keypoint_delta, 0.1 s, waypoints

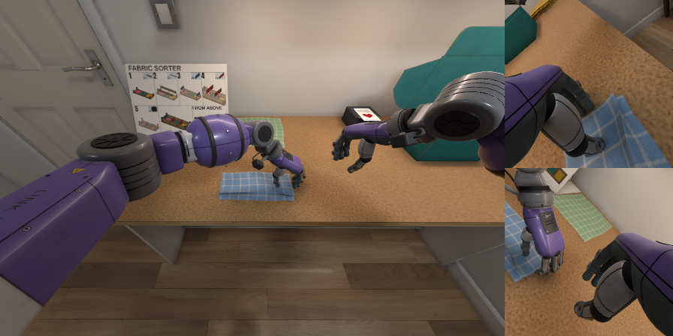R 240 302 315, -1 100 1, -34 -1 94, 32, tips 15 23 124, 21 71 125, 4 70 125, -13 71 122. L 116 449 359, 0 100 0, -100 0 1, 42, tips 15 -18 124, 21 -75 125, 4 -75 125, -12 -76 122. Base. Head 0 46. Camera 464, 0 72 70, 100 0 0

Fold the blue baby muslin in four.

R500500500502501496498501505t500499500i500500500m500499500 L494503500506500499497500500t500499500i500500500m500500500r500500500 B500500500 E500501
